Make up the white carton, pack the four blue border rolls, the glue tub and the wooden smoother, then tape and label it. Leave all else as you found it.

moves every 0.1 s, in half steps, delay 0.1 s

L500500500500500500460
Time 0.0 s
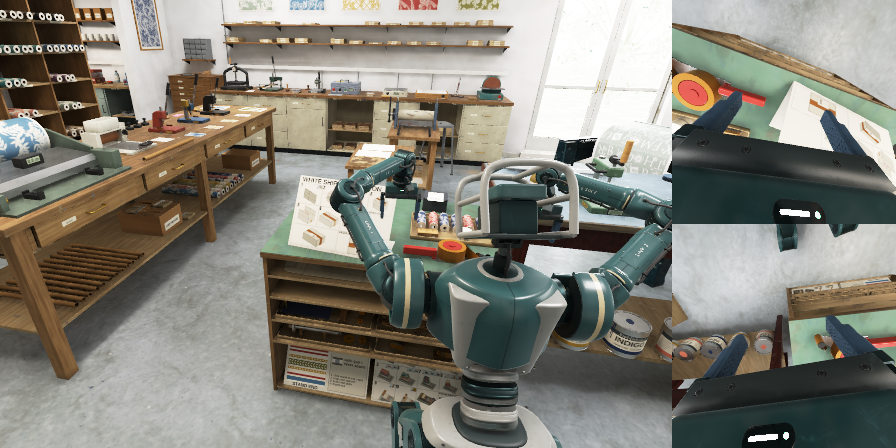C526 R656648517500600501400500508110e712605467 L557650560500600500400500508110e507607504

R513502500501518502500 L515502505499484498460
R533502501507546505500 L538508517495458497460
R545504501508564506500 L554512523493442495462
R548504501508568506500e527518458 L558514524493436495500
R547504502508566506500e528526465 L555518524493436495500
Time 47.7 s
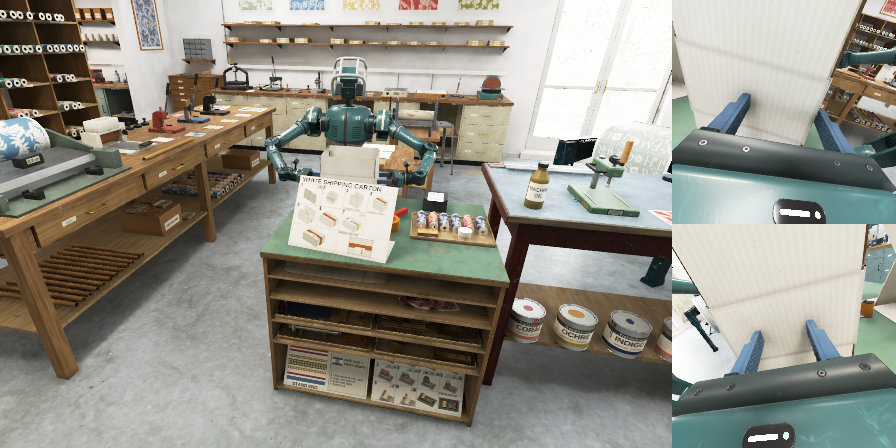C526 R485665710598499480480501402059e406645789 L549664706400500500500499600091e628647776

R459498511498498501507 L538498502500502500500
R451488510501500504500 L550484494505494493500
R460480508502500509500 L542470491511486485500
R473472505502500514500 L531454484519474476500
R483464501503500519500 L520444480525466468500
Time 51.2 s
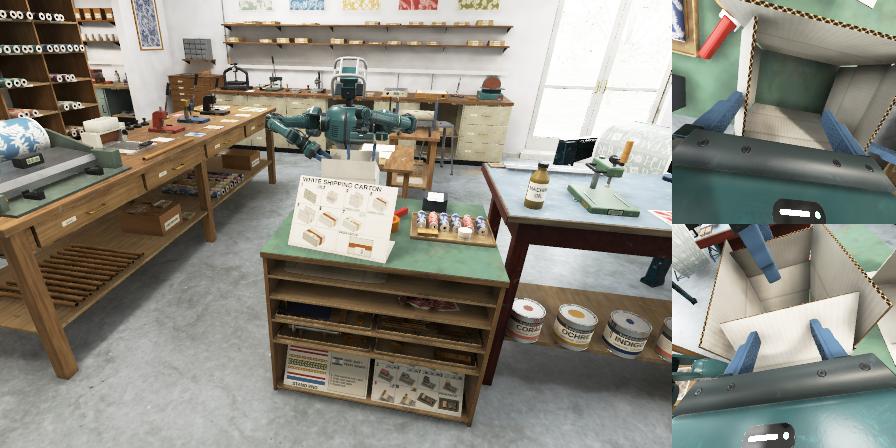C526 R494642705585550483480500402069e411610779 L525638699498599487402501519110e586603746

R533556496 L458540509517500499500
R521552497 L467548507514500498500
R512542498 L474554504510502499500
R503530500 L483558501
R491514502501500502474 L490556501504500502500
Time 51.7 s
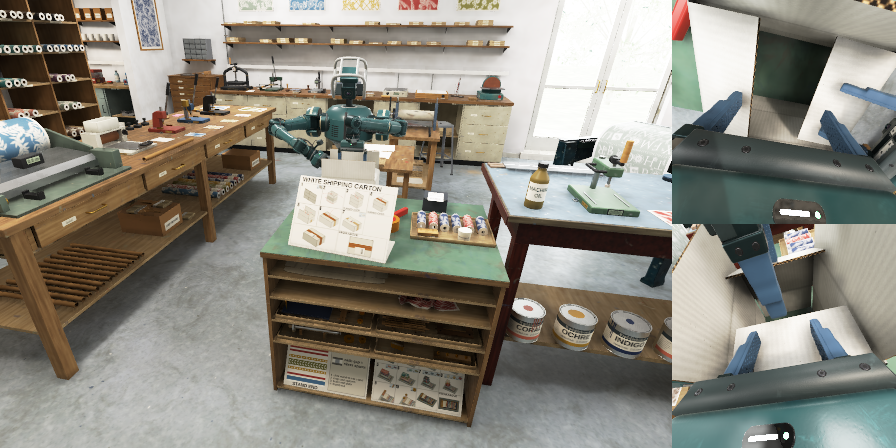C526 R501653704585550483481499402069e414616777 L516650701501600499402501520110e577609743

R458490512 L497534500
R423470524e452476539
R408458531 L498502501498500501500
R418456536
R452460552
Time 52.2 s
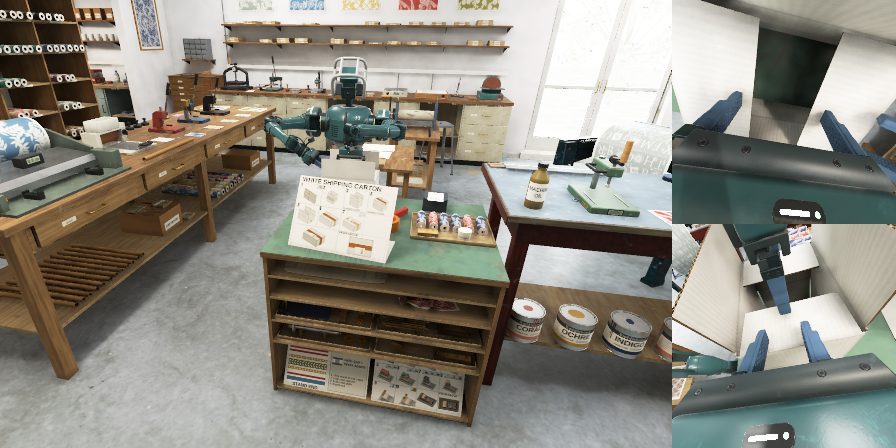C526 R485647709585550482480500402043e403612787 L516656701501600500402501520110e577611743

R489464570
R518470579
R537474577
R550482547e498476510
R558492516e517478483
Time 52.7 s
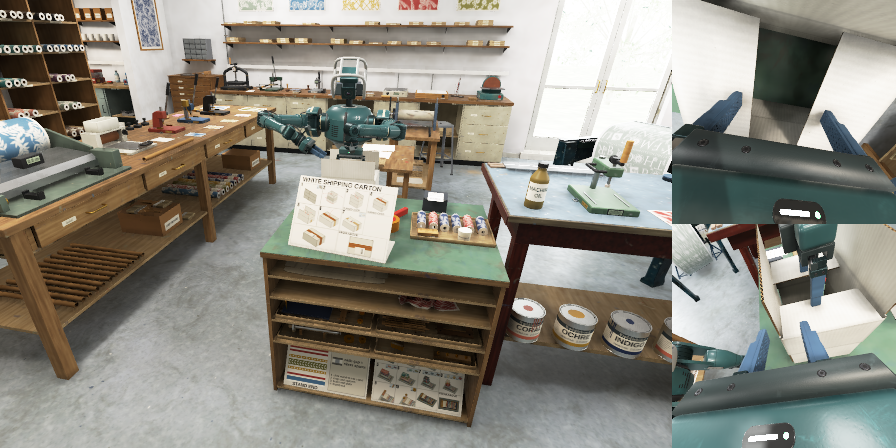C526 R487638728585550482480499402043e395606797 L516656701500600499402500519110e577611743

R566498497e530486464
R561500488e533488461
R538500489e522492476
Re508500491
R500500500
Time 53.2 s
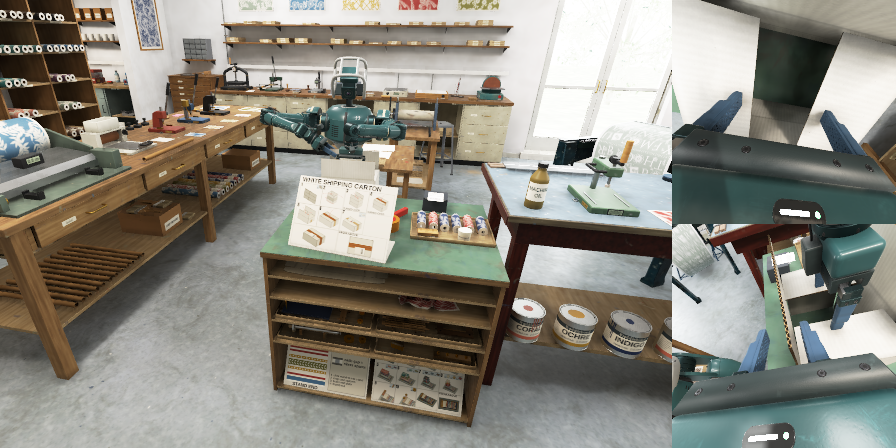C526 R500638727585551483480500402043e401603790 L516656701500600500402500519110e577611743

R498500501500500497460
R500502500500500500460
R499500498500500500460
hold
hold
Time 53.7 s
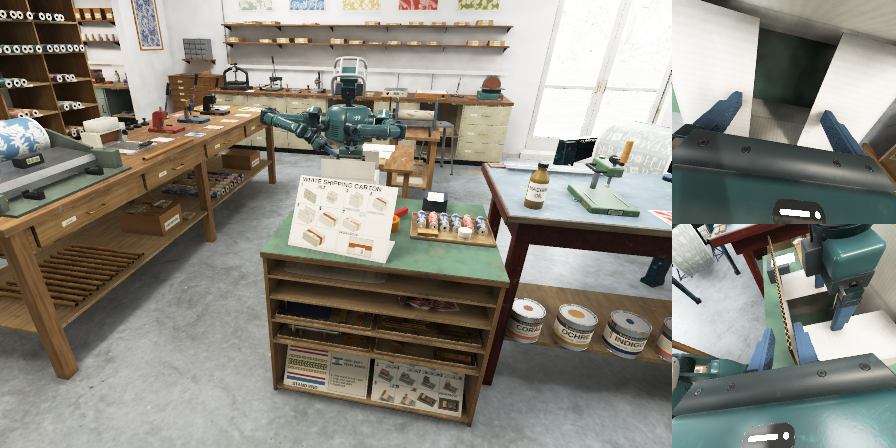C526 R500638727585550483480500402019e401604790 L516656701500600500402500519110e577611743

hold
hold
hold
hold
hold
R499502493516500497500
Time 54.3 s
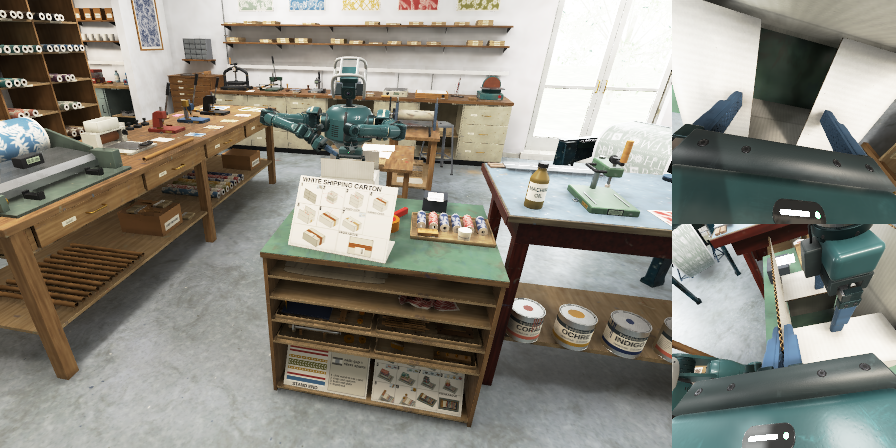C526 R500638727585550483481500402003e401604790 L515656701500600500402500520110e577611743

R497504484532500494500
R497506481536500493500
R497506481536500493500
R496508483538500492500e525510474
R496510483538500492500
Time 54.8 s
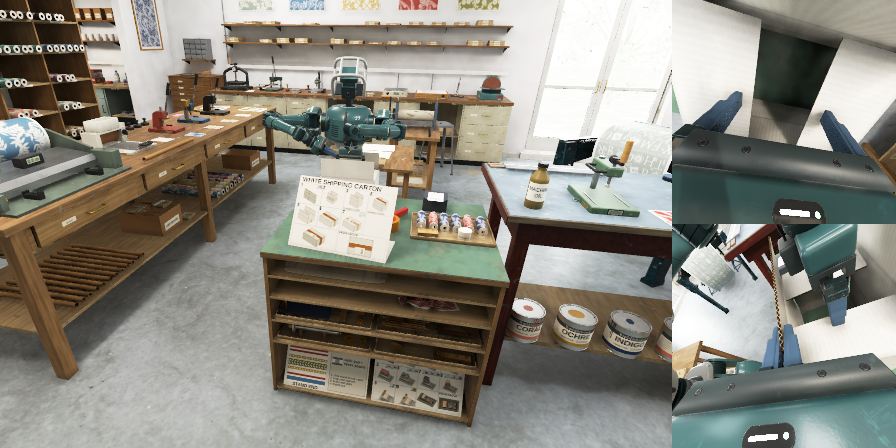C526 R499638723588547499482531407003e406607784 L515656701500600500402500520110e577611743

R496512483538500492500
R497512484538500492500 L503502497
R497514484539500493500 L503486495
R497516484540500492500 L503464495
R498516486540500492500 L503440492
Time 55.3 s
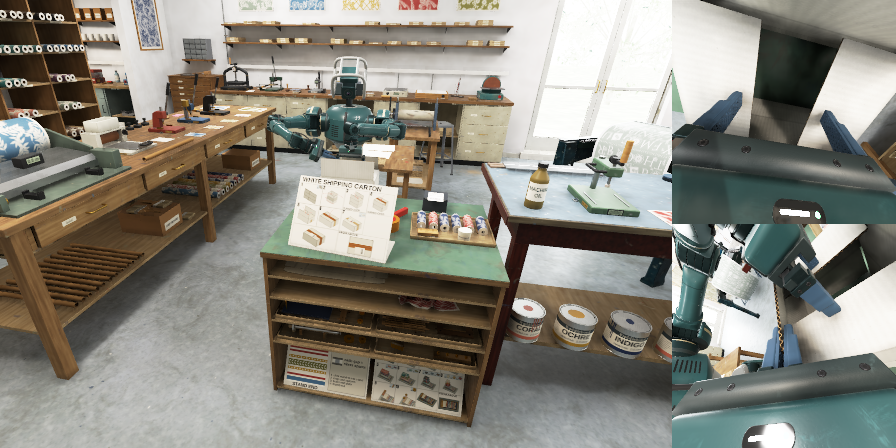C526 R498641718591539514485562423003e414612777 L515652701500600500402500520110e576609743

R498518486538502492500 L502422490
R498518488536502493500 L500418484496500501500
R498518488538502492500 L499422472488500502500
R498520488538502492500 L498430454484500503500
R499520490538502492500 L495438441480500504500
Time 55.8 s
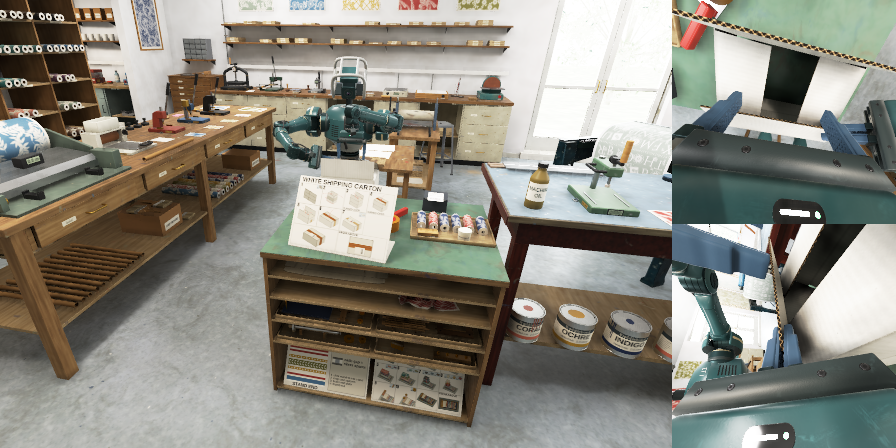C526 R498645715593526525490585449003e423619771 L516631694498600493402500520110e571598745

R499520490536500493500 L493460427475500505500
R499520493533502493500 L495484417474500504500
R500516494526502494500 L496506419477500504500
R500510497516500497500 L496520430480500504500
R500500500496500501500 L498538457487500503500
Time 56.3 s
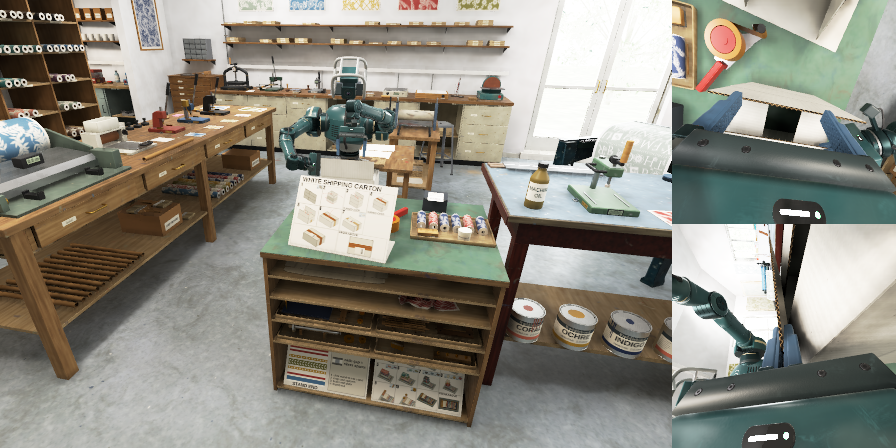C526 R497649713594514531495596473003e430626769 L514627674494596472402500520110e561597746

R503490503475500505500e478470508 L500550484
R502486506467500507500 L503536510
R502484509464500507500 L506520529
R501486510465500506500 L508508540502500499500
R501486510465500509500 L509508545506500498500
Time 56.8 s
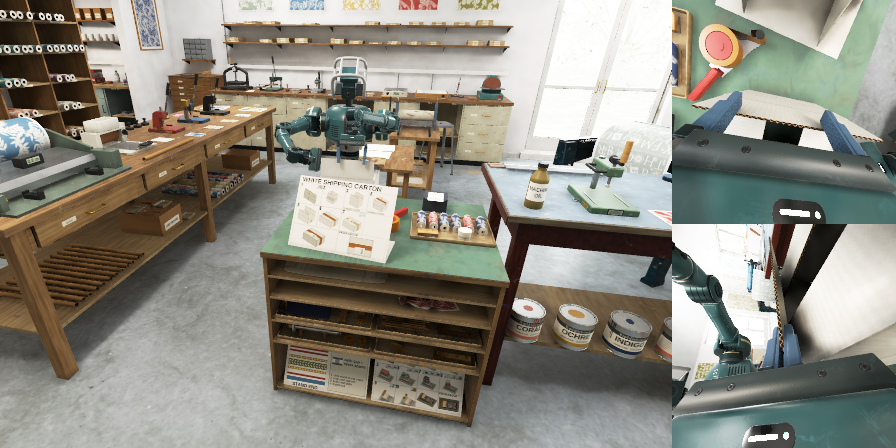C526 R498645715593527524490584446003e422618772 L515635677494595470402500519110e571601745

R502486509465500509500 L508510543512500498500
R501488507467502507500 L507514542516502497500
R500492503475502505500 L508524546525502495500
R497494497487502503500 L509538550532502494500
R498498494493502501500 L509554548532502491500
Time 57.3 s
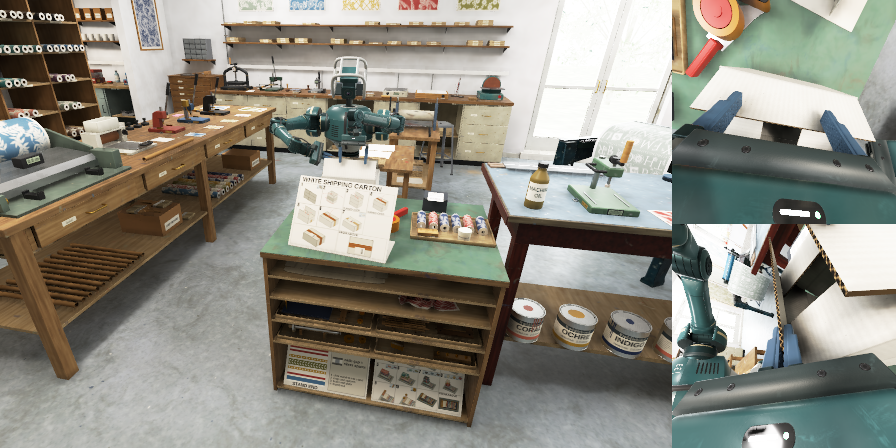C526 R499642718591537518487568428003e416613776 L518639689497599486402499518110e575603744

L508562540528502492500
L505562527519502494500
R498500494500504500527 L502550514
L500518503502504499500
L499484493499502498500
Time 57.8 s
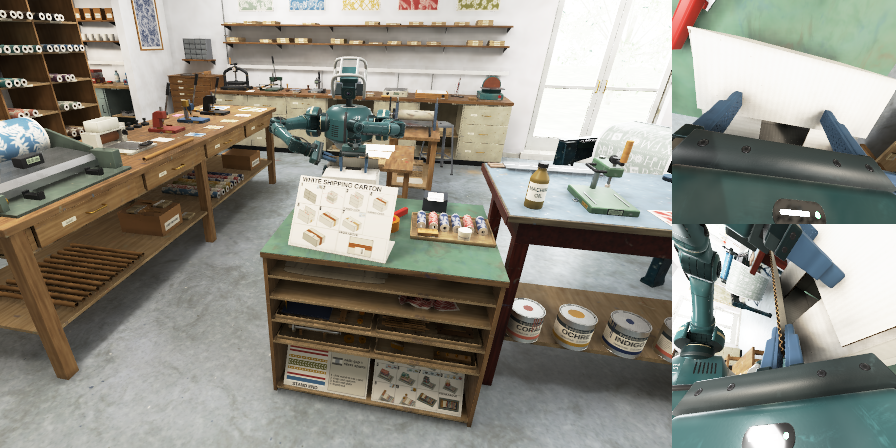C526 R498642718591537516486567427014e416613776 L519651694499600499402499519110e576608743

R499500498 L498468488497502500500
R499500498 L497466484494502500500
R497500500 L497464484494500500500
R488500502 L496460483494500500500
R464500507 L495450475490500501500
